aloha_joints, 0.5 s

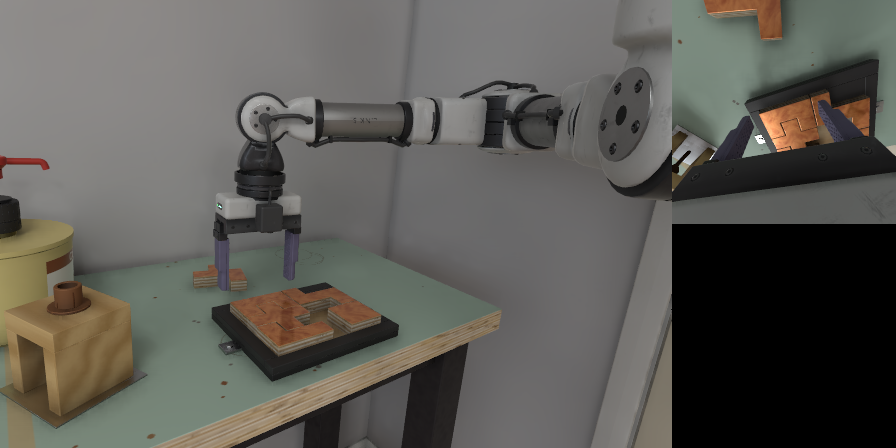R joints 55 89 -94 113 -92 87 74, 692 15 64, -1 0 -100, -26 -97 0, 91. Torso joints 633. Camera 226 376 299, 64 -72 -25, -73 -68 7
[0.956, 1.562, -1.634, 1.976, -1.597, 1.520, 1.284, 0.83, 0.633]

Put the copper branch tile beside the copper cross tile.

[0.788, 1.558, -1.627, 1.562, -1.581, 1.509, 1.167, 0.89, 0.633]
